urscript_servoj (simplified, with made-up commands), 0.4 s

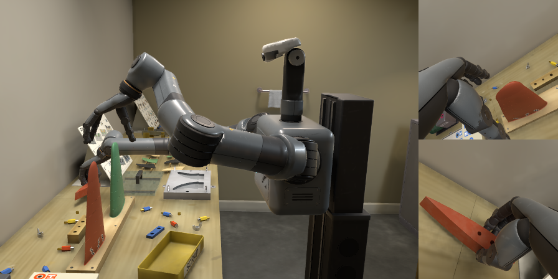R joints 55 46 -35 42 49 -54 19, 758 -489 55, 0 0 -100, 96 -29 0, 27, tips 17 23 124, 25 66 125, 6 67 124, -14 65 121. L joints 94 52 -57 109 72 -96 74, 572 23 368, 0 0 -100, -100 0 0, 96, tips 17 13 122, 29 -106 123, 6 -107 125, -18 -107 121. Torso joints 595. Base. Camera 363 1148 610, -6 -98 -21, -100 6 2
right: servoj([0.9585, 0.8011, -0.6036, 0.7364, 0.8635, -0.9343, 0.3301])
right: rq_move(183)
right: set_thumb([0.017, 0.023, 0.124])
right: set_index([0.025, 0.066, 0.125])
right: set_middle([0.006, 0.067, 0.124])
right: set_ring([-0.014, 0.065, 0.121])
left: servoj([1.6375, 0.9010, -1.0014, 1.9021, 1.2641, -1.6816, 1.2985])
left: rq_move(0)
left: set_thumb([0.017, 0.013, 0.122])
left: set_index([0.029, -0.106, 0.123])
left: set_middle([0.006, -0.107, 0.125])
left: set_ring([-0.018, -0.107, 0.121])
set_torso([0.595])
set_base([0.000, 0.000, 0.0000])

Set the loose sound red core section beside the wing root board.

right: servoj([0.9296, 0.9931, -0.6498, 1.0819, 0.7661, -1.1625, 0.4265])
right: rq_move(223)
right: set_thumb([0.019, 0.050, 0.115])
right: set_index([0.024, 0.052, 0.121])
right: set_middle([0.006, 0.059, 0.122])
right: set_ring([-0.014, 0.061, 0.120])
left: servoj([1.6383, 0.9003, -1.0015, 1.9023, 1.2639, -1.6824, 1.2993])
set_base([0.000, 0.000, 0.0003])
